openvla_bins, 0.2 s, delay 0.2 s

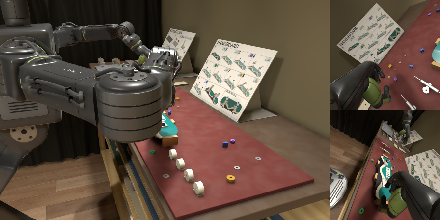R -23 25 826, 0 93 36, -5 -36 93, 13, tips 17 27 107, 17 67 108, 6 44 74, -10 40 66, -21 39 59. L -68 -157 1229, 0 93 36, -100 0 1, 12, tips 17 -28 106, 17 -67 107, 6 -43 75, -10 -40 66, -21 -39 60. Base. Camera 425, -1 -93 -36

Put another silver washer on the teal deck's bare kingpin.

133 141 100 127 89 113 34 128 128 128 128 128 128 128 128 128 128 128 128 128 128 128 128 128 128 128 128 128 32 128 128 128 128 128 128 128 128 128 128 128 128 128 128 128 128 128 128
